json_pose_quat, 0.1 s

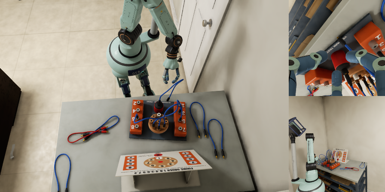R 330 94 129, 43 -27 -86, 87 -14 48, 34, tips 0 -25 147, 21 13 146, -21 12 146. Base. Camera 906 -359 1213, -44 21 -87, 44 90 0
{"arm": {"position": [0.330, 0.094, 0.129], "rotation": [0.249, 0.750, 0.607, 0.087], "gripper": 0.034, "thumb": [0.000, -0.025, 0.147], "index": [0.021, 0.013, 0.146], "middle": [-0.021, 0.012, 0.146]}, "base": [0.000, 0.000, 0.000]}

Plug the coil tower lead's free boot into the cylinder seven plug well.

{"arm": {"position": [0.336, 0.089, 0.120], "rotation": [0.249, 0.741, 0.619, 0.081], "gripper": 0.033, "thumb": [0.000, -0.023, 0.147], "index": [0.022, 0.013, 0.146]}}
